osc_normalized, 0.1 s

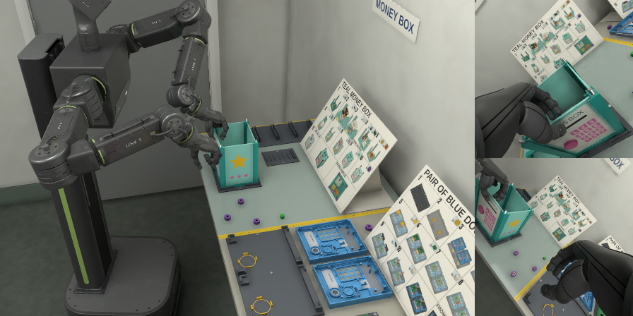R 434 -325 257, 0 0 -100, 87 49 0, 22, tips 12 22 105, 20 56 106, 5 57 105, -9 34 56, -18 33 50. L 440 -41 164, 8 2 -100, -94 -34 -8, 15, tips 13 -25 104, 20 -53 105, 5 -53 105, -8 -34 53, -19 -34 47. Base. Camera 594 -1472 1092, -5 82 -58, 100 5 -2

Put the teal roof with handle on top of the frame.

[0.031, 0.117, -0.013, 0.001, 0.000, 0.044, 0.46, 0.000, 0.000, 0.000, 0.000, 0.000, 0.000, 0.000, 0.000, 0.000, 0.000, 0.000, 0.000, 0.000, 0.000, 0.000, 0.002, 0.001, 0.028, 0.000, 0.000, 0.000, 0.63, 0.000, 0.000, 0.000, 0.000, 0.000, 0.000, 0.000, 0.000, 0.000, 0.000, 0.000, 0.000, 0.000, 0.000, 0.000, 0.000, 0.000, 0.000]
